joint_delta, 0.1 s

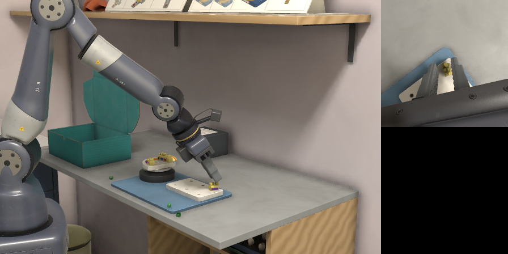R joints 14 23 103 19 24 150, 538 -90 61, 53 0 -85, 0 -100 0, 24. Torso joints 478. Camera 72 -1333 480, 30 93 -22, 95 -31 0

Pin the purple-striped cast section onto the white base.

R501510506514485484500
